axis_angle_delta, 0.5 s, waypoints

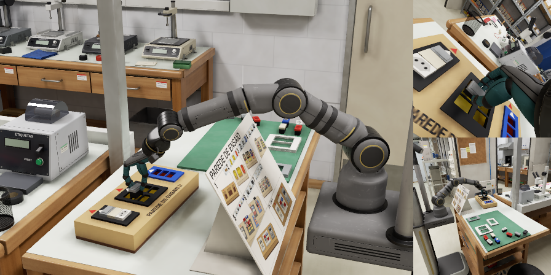R 653 192 92, -2 2 -100, 100 -9 -2, 19, tips 13 23 104, 17 54 105, 3 55 105. Base. Camera 21 1417 793, 30 -88 -38, -95 -33 0

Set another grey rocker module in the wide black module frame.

position: 0.0 0.0 -0.8; rotation: 0.98 -0.18 -0.02 0.9; gripper: 0.4; thumb: 0.0 0.9 -0.2; index: 0.1 -0.5 -0.2; middle: 0.0 -0.3 -0.1
base: 0.0 0.0 0.0
